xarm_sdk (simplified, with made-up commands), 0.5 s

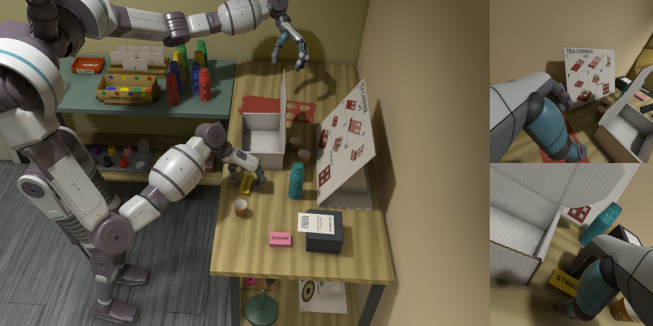R 598 58 20, 1 0 -100, 100 -9 1, 57, tips 21 19 153, 30 97 155, 6 97 155. L 699 557 213, -22 -67 -71, -95 31 0, 78, tips 22 -9 153, 30 -107 155, 6 -107 154. Base. Camera 737 -1114 1279, -9 71 -70, 99 12 0
right.set_servo_cartesian([597.7, 57.9, 20.1, 179.7, -0.2, 85.1])
right.set_gripper_position(410)
right.move_thumb(21.4, 19.2, 153.2)
right.move_index(29.6, 96.6, 154.7)
right.move_middle(5.6, 97.3, 154.5)
left.set_servo_cartesian([699.3, 557.2, 212.6, -179.7, -44.9, -108.4])
left.set_gripper_position(560)
left.move_thumb(21.6, -8.5, 153.2)
left.move_index(29.7, -107.2, 154.7)
left.move_middle(6.0, -107.4, 154.5)
base.move(0.0, 0.0, 0.0)

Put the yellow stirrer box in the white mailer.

right.set_servo_cartesian([597.8, 57.9, 20.2, 179.1, 0.0, 85.0])
right.set_gripper_position(295)
right.move_thumb(21.4, 26.7, 153.3)
right.move_index(29.6, 87.2, 154.7)
right.move_middle(5.6, 87.7, 154.5)
left.set_servo_cartesian([699.9, 557.3, 213.2, -179.6, -44.9, -108.4])
left.move_thumb(21.7, -8.3, 153.2)
left.move_index(29.8, -107.1, 154.9)
left.move_middle(5.9, -107.5, 154.4)
base.move(0.0, -0.1, 0.0)
